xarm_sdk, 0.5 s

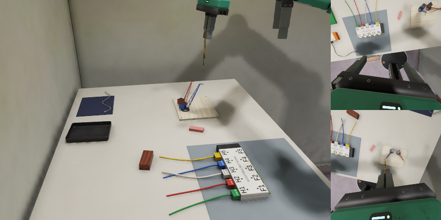R 631 60 303, 12 7 -99, 68 -73 3, 3. L 431 257 367, 0 0 -100, 0 -100 0, 110. Base. Camera 548 1080 528, 20 -87 -45, -98 -22 -2
right.set_servo_cartesian([631.1, 60.0, 302.6, 178.2, -7.7, 43.2])
right.set_gripper_position(21)
left.set_servo_cartesian([431.2, 256.8, 367.3, 179.9, 0.1, 0.1])
left.set_gripper_position(850)
base.move(0.0, 0.0, 0.0)

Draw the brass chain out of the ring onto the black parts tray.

right.set_servo_cartesian([631.4, 58.7, 302.4, 178.2, -7.7, 43.2])
right.set_gripper_position(46)
left.set_servo_cartesian([431.6, 255.3, 367.4, 180.0, 0.1, 0.1])
base.move(49.5, 34.3, 1.4)
